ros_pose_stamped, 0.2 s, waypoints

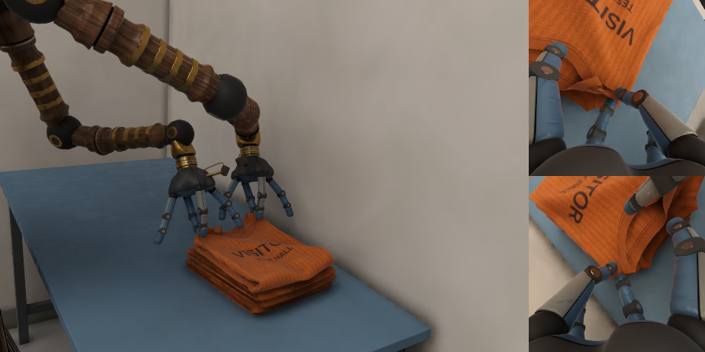R 705 -163 911, -13 -50 -85, 8 85 -52, 0, tips 0 -12 183, 116 0 177, 0 6 182, -115 0 177. L 490 -206 912, 0 -52 -85, -12 -85 52, 0, tips 0 9 181, 115 0 177, 0 -11 182, -123 0 175. Base. Camera -153 -1361 1489, 56 77 -30, 82 -57 7
right_pose: {position: {x: 0.7045, y: -0.1625, z: 0.9112}, orientation: {x: -0.054, y: -0.961, z: 0.265, w: 0.051}}
right_gripper: {position: 0.0000}
right_thumb: {thumb_x: 0.0000, thumb_y: -0.0120, thumb_z: 0.1827}
right_index: {index_x: 0.1155, index_y: -0.0002, index_z: 0.1768}
right_middle: {middle_x: 0.0003, middle_y: 0.0064, middle_z: 0.1822}
right_ring: {ring_x: -0.1154, ring_y: -0.0003, ring_z: 0.1768}
left_pose: {position: {x: 0.4897, y: -0.2063, z: 0.9117}, orientation: {x: 0.961, y: -0.058, z: 0.018, w: 0.271}}
left_gripper: {position: 0.0001}
left_thumb: {thumb_x: 0.0000, thumb_y: 0.0090, thumb_z: 0.1812}
left_index: {index_x: 0.1151, index_y: 0.0000, index_z: 0.1771}
left_middle: {middle_x: -0.0004, middle_y: -0.0106, middle_z: 0.1823}
left_ring: {ring_x: -0.1227, ring_y: 0.0000, ring_z: 0.1749}
base: {forward: 0.0000, left: 0.0000, turn_left: 0.000}

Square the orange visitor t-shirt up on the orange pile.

right_pose: {position: {x: 0.7043, y: -0.1567, z: 0.9064}, orientation: {x: -0.058, y: -0.954, z: 0.290, w: 0.048}}
right_thumb: {thumb_x: 0.0000, thumb_y: 0.0261, thumb_z: 0.1552}
right_index: {index_x: 0.1154, index_y: -0.0002, index_z: 0.1769}
right_middle: {middle_x: 0.0001, middle_y: -0.0440, middle_z: 0.1425}
right_ring: {ring_x: -0.1160, ring_y: -0.0003, ring_z: 0.1764}
left_pose: {position: {x: 0.4890, y: -0.2031, z: 0.9074}, orientation: {x: 0.954, y: -0.057, z: 0.015, w: 0.294}}
left_gripper: {position: 0.0006}
left_thumb: {thumb_x: 0.0000, thumb_y: -0.0267, thumb_z: 0.1557}
left_index: {index_x: 0.1150, index_y: 0.0000, index_z: 0.1775}
left_middle: {middle_x: -0.0003, middle_y: 0.0383, middle_z: 0.1419}
left_ring: {ring_x: -0.1295, ring_y: 0.0000, ring_z: 0.1701}
base: {forward: 0.0000, left: -0.0001, turn_left: 0.000}
